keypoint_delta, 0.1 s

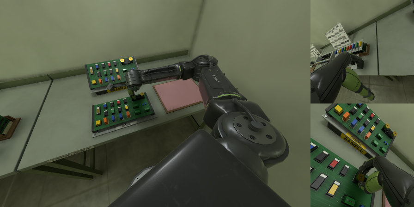R -139 470 444, 0 100 -1, -34 1 94, 15, tips 9 31 123, 26 60 125, 7 62 125, -10 42 56, -22 41 51. L -551 259 33, 1 100 0, 74 -1 -67, 96, tips 15 12 123, 21 -106 124, 4 -106 125, -13 -107 122, -28 -104 102. Base. Head -36 51. Camera 522, 0 77 63, 100 0 0

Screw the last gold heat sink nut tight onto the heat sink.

R502500501490500511511500486t518529488i495482493m498484493r500499501l500500500 L500500500501500500500500500 B500500499
